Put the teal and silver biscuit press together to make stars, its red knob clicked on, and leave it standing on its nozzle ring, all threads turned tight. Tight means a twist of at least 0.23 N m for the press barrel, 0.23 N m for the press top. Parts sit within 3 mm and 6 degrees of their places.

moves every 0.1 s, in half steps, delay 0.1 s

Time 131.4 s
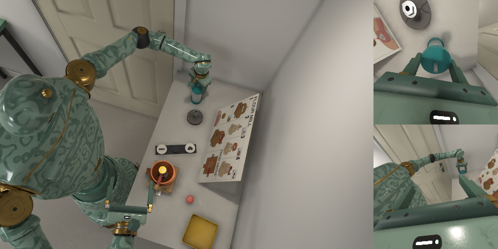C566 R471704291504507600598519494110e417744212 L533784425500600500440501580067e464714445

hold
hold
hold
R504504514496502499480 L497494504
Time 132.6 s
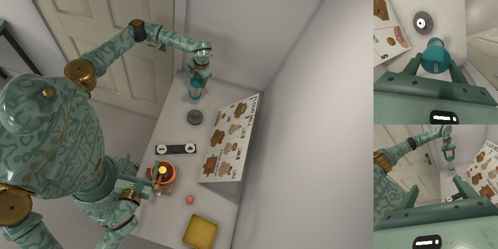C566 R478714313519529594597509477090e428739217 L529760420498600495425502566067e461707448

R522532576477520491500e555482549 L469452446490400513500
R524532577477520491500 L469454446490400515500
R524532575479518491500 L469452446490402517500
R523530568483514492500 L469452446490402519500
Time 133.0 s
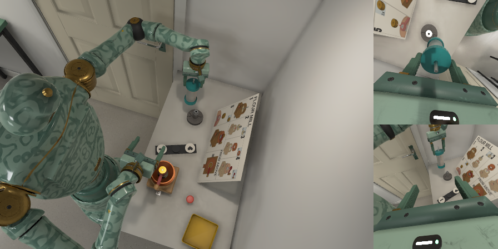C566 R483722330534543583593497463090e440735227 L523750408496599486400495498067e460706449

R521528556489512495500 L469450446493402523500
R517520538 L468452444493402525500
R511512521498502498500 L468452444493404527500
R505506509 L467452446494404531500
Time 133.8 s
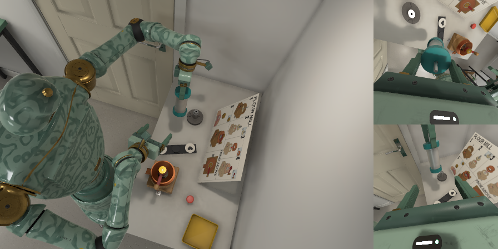C566 R489728344542549576590490457090e448733239 L509730386491594467496467406067e462706448

L469452446497408541500
L469452446498410543500
L469452448498412545500
L472456453500422542500
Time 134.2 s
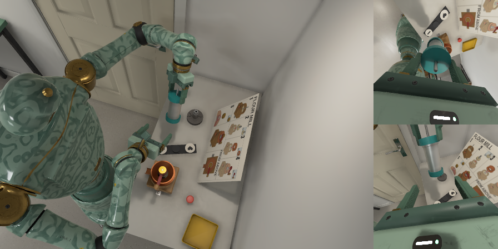C566 R489729344542549576590490457090e448733239 L503720374489591459564475427067e467707444

L477464461499434538500
L484474472499454526500
L490484483500474516500
L493490493499488508500
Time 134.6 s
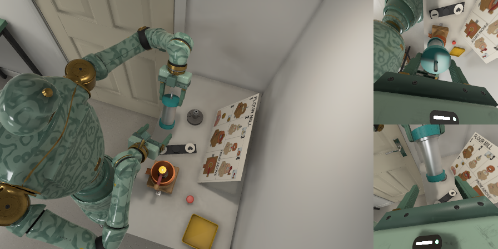C566 R489729344542549576590490457090e448733239 L498713366487587453594497467067e471709440

L496494497498494502500
hold
hold
hold
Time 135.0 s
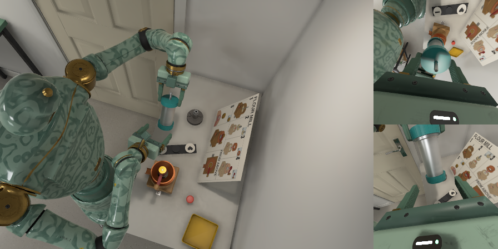C566 R489729344542549576590490457090e448733239 L497712365487587452596500473067e472709439

R503506508500500500496
R509512519
R516520532
R522528542
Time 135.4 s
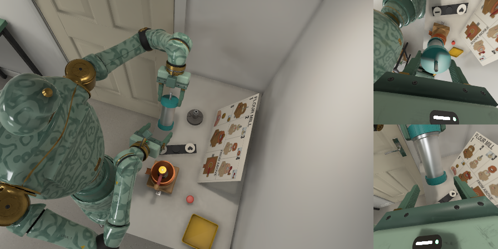C566 R490730346542549576590490457086e448734241 L497712365487587452596500473067e472709439

R522530544
R519524538
R514516528
R508510517
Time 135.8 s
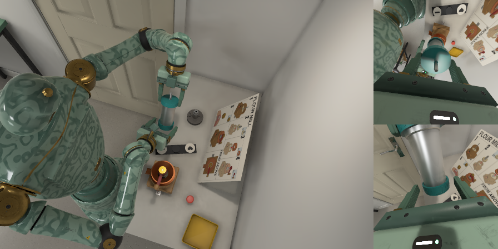C566 R495736355542549576590490457086e450736249 L497712365487587452596500473067e472709439

R503504508
hold
hold
R498500498500500500460
R498500498500500500460
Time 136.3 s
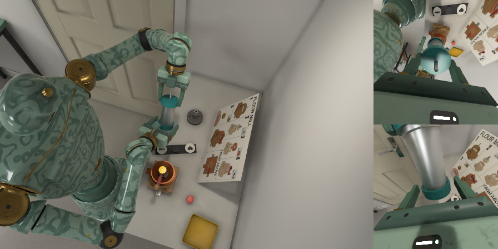C566 R495737357542549576590490457086e450737251 L497712365487587452596500473067e472709439

R498500500500500500460
R498498500500500500460
R498498500500500500490
R498498500500500500490
R498498500500500500490 L500498500
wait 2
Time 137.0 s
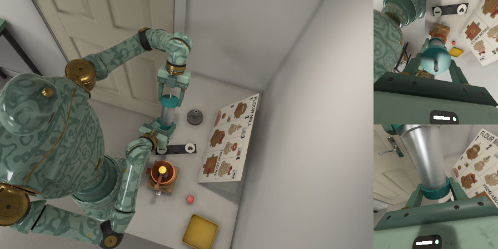C566 R495737357542549576590490457062e450737251 L497712365486587452596500473067e472709439

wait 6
L500498500493536479500
L500498500486572457500
L500498500485588449500
R496498501 L500498500485588449500
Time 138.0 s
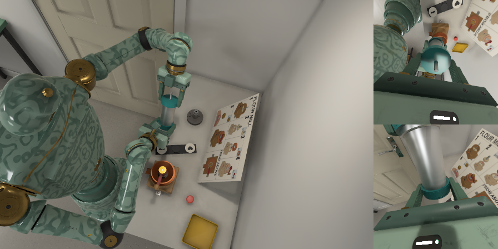C566 R496737357542549576590490457062e451737251 L497712365486586452585485449067e471708440

L500498498485588448500
L500498498485590448500
L500498500485590448500
L500498500485588448500
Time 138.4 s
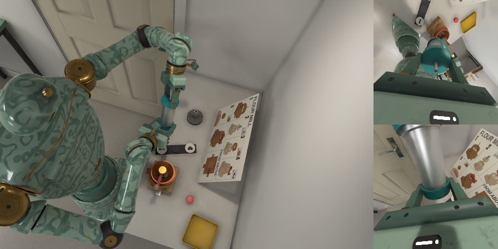C566 R495737356543549576589490456062e450737251 L497712365486587452525456413067e471706440

L500498500483588448500
L502498498483588448500
L502498498485588448500
L500498498485588446500
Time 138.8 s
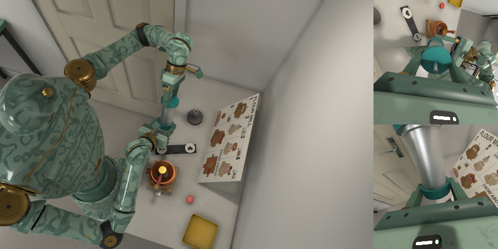C566 R495737356543549576589490456062e450737251 L497712365485587452451452427067e470704441

L500498498483588448500
L500498498483588448500
L502496498483590448500
L500498498485590448500
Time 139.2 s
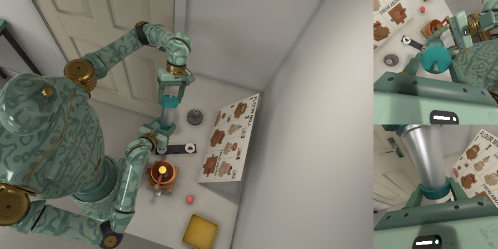C566 R495737356543549576589490457062e450737251 L497712365486587452405475482067e469703442

L500498498485590446500
R498498500500500500500 L498498500501488506500
hold
hold
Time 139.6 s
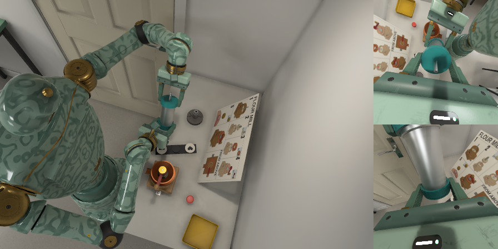C566 R495737356543549576589489457062e450737251 L497712365485587453403496522067e469703442

hold
hold
L500498500497516490500
L500498500494530483500
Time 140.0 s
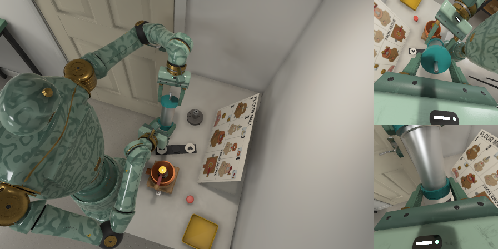C566 R495737356543549576589489457062e450737251 L497712365485587452401491513067e469703442

L498498500496524486500
hold
L498498498
hold
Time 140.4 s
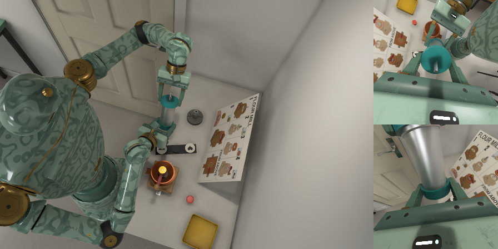C566 R496737356544549575589488456062e450737251 L497712365486587452403498525067e469703442

L500498500498504498500
L498498500497514492500
L498498500496524486500
L498498500494528483500
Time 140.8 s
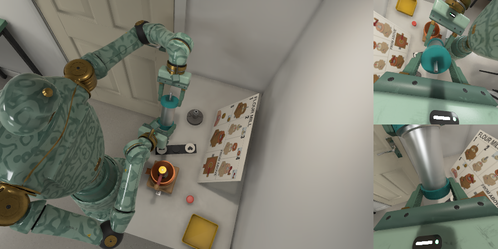C566 R496737356544549575589489456062e450737251 L497712365485587452405501531067e469703442

L498498500494528485500
L498498500497518490500
hold
hold
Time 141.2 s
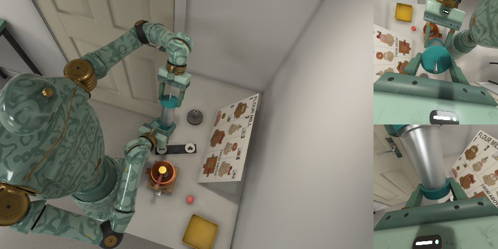C566 R496737356544549575589488456062e450737251 L497712365485587452411509544067e469702442

R498500498502498502526
hold
L500498500498502498500
R498498500
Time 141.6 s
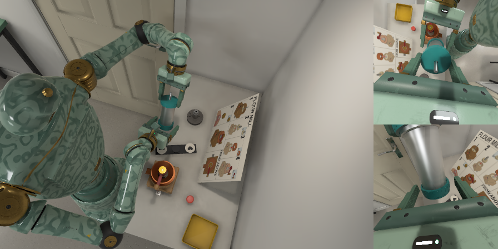C566 R496737356543548576589489456088e450737251 L497712365485587452411510545067e469702442

R498496498 L498496500500500500500
R492492489
R485484476 L498498498
R474470455 L500500498500498502500
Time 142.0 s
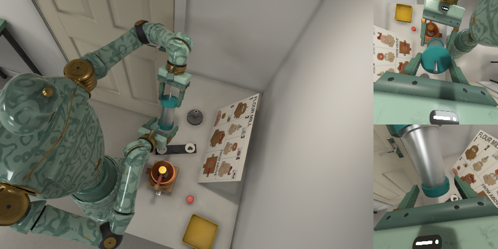C566 R495736355543548576589489456088e450737250 L497712365486587452412510546067e469702442

R466460438 L500504500500496502500
R460456427502496502500 L501512504505488505500
R461454420509490505500 L503526508509478509500
R464456414515486508500 L508552513518458518500
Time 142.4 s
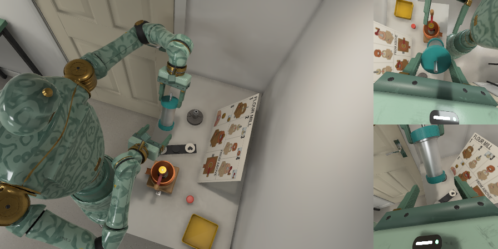C566 R488728341541547578590491457088e447734238 L497715366486588454408506540067e468703443

R468458413519484508500 L513576519527438525500
R474462423519484508500 L515590522530428526500
R477468436517484506500 L515592524529424522500
R482476456513488504500 L516592526531422520500
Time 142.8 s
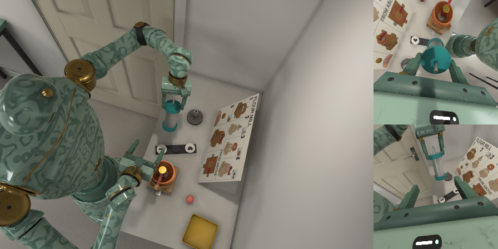C566 R482719324530539587594501467088e436735223 L500732369490593466401487494067e467706444

R488484473508494503500 L516592526530420516500
R496492486 L515592524528418512500
L516592526526418511500
L516590526525418507500
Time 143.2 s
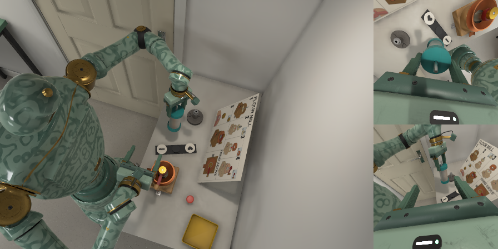C566 R480716318526535590595504470088e431736218 L504752374495598482425484436067e466712444

L515592524525418503500
R498500500 L515590520522426499500
L511584519518440498500
L506570511512464498500
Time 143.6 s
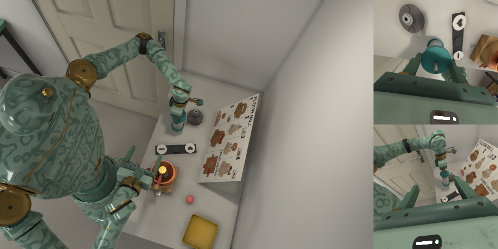C566 R480717318526535590595505470088e431736218 L508772379499600497472497404067e467719442

L501556504504486499500
L500538500
L498520500
L498506500
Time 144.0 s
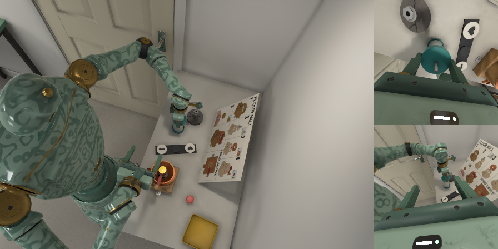C566 R480717319526535590595505470088e431736218 L509784380500600500483500401067e467724440

L498506500502500500520
hold
hold
hold
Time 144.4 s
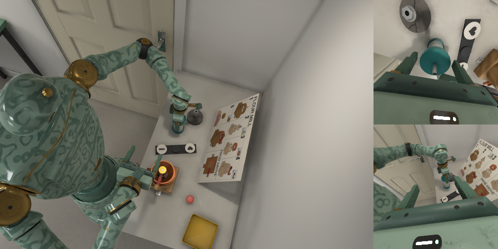C566 R480717318526535590595505470088e431737218 L508785380500600500483500401087e467725440

hold
hold
hold
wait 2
L500482500
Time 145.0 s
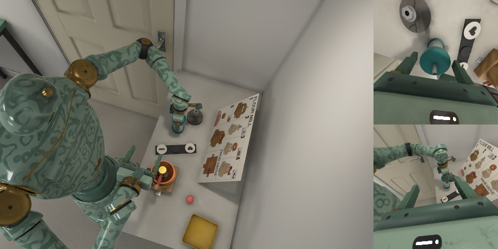C566 R480717318526535590595505470088e431737218 L508785380500600501483500401087e467725440

L500460498
L500436498
L505422493498504500471
L528440464494520501500
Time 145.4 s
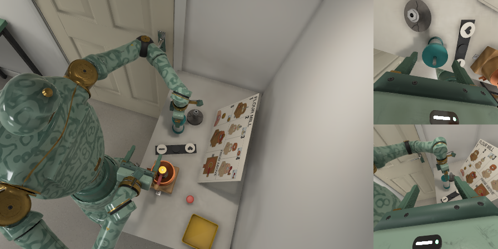C566 R480717318526534590595505470088e431737218 L509775380500600500483500402082e467722440

L551470431490536501500
L563490411488546502500
L562496403488550500500
L551500396488550498500
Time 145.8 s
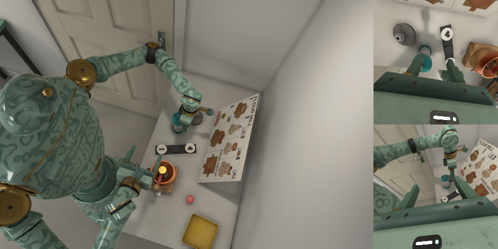C566 R480717318526535590595505470088e431737218 L519768365498600493457493410058e476720431

L540500392485550496500
L532500389485550494500
L525500386485550494500
L521502384485550492500
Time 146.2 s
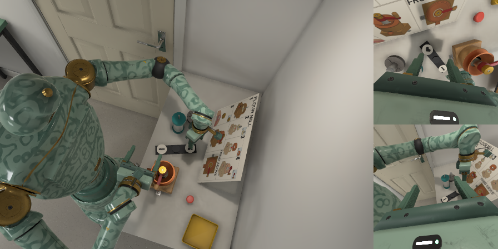C566 R480717319526535590595505470088e431736218 L527768342496599485427487433058e486721412

L517508385485550490500
L509520388483550490500e509520412
L502534391482552488500
L493554398482550486500
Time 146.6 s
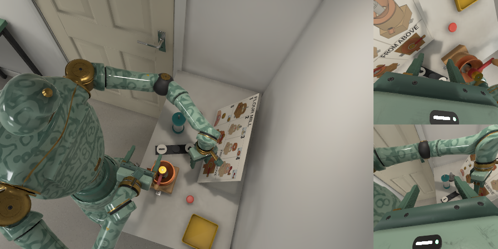C566 R480717318526535590595505470088e431737218 L530771318493597476407485467058e490722392

L484566407484550486500
L477576416484548486500
L474580423484546486500
L477576434484538486500
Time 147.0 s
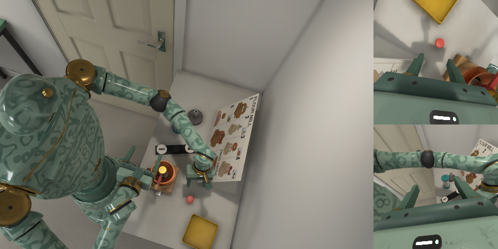C566 R480717318526535590595505470088e432737218 L526785298492594467400493504058e488729377

L481566450488528487500
L488550471493516493500
L494534487
L499518496
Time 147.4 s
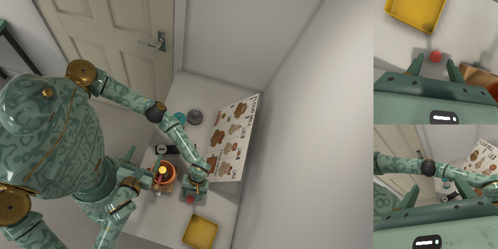C566 R480717318526535590595505470088e432737218 L523797289491592462402499522058e484735367

hold
hold
hold
hold
L498512500
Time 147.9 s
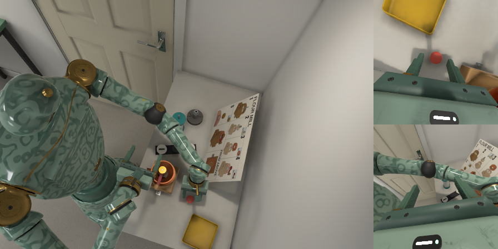C566 R480717318526534590595505470088e431737218 L523799289491592462402500522058e483736366

L494524499
L493534495
L495540493
L495534495
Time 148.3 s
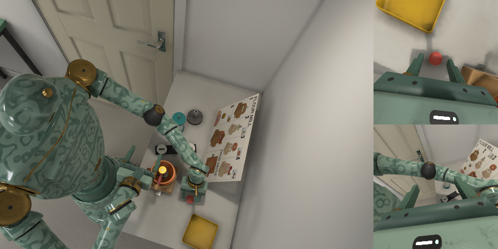C566 R480717318526535590595505470088e431737218 L522804288491592462402500522058e481738364

L497520496
hold
hold
hold
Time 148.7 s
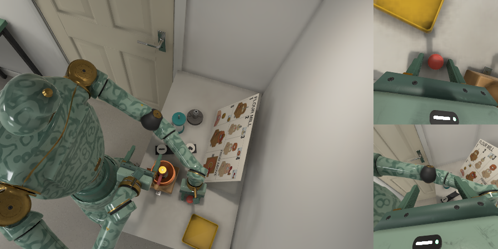C566 R480717318526535590595505470088e431737218 L522809287491592462402499522058e479739360

L500500500500500500460
L500500500500500500460
L498500500500500500460
L498500500500500500490
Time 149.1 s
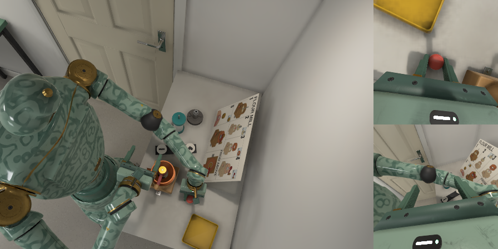C566 R480717318526534590595505470088e431737218 L522809287491592462402499522034e479739360

L500500500500500500490
L500500500500500500490
hold
hold
hold
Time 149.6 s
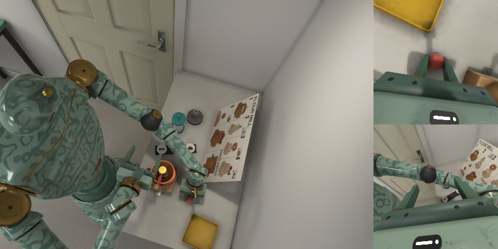C566 R480717318526534590595505470088e431737218 L522809287491592462402499522034e479739360

hold
L498482502
L498462502502498500500
L497432506502490500500
L496410517504482501500e526480559
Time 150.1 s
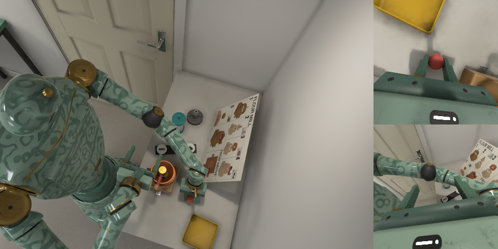C566 R480717318526534590595505470088e431737218 L522804287492592462402500520034e481738363

L495396523504476501500e526472559
L493390527504472501500e525464553
L492392531504470501500
L489398542504468503500
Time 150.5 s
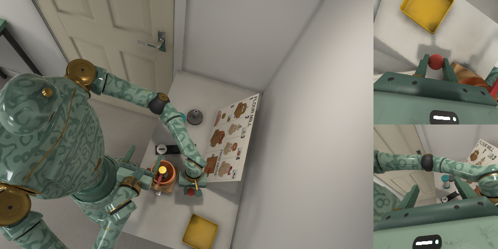C566 R480717318526534590595505471088e431736218 L521782293499593464400500501034e486732376

L486412560504466503500
L480430579504464501500
L476456596504466501500
L473478604502468502500
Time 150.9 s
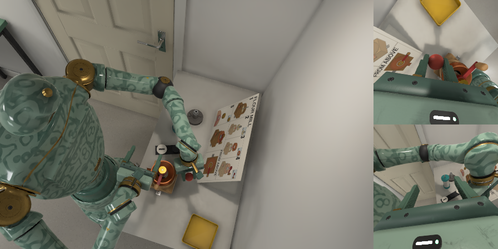C566 R480717318526534590595505471088e431736218 L518765307508594467403500476034e489725391

L472492609502468502500e475508600
L472498611502470500500
L472500611502470500500
L472500611500470500500
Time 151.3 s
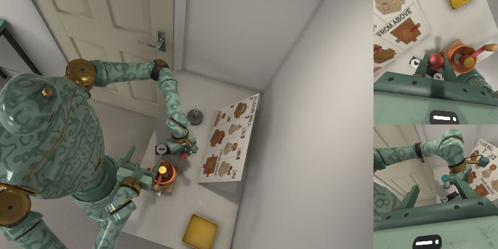C566 R480717318526534590595505471088e431736218 L513763330516594471411501454034e484726412

L472500611500470500500
L472500611500470500500
L472500611498470498500
L472500611498470498500
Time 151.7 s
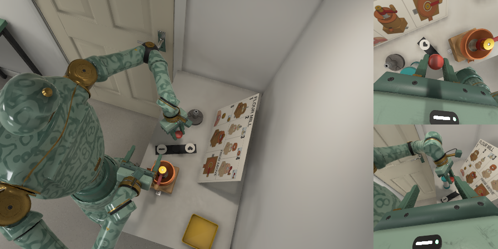C566 R480717318526534590595505471088e431736218 L507763354523594474424501436034e473724434

L472500611498470498500
L474500608498470498500
L477504598497474496500
L480508579496480497500
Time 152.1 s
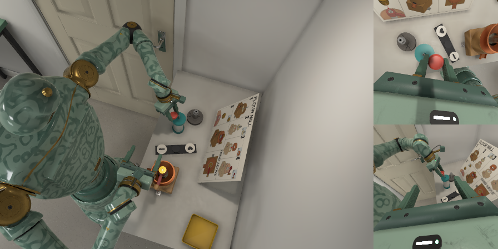C566 R480717319526534590595505471088e431736218 L502763377530593478440501420034e454715452

L488514548498488498500
L495518521500494500500
L499514506
L500506502
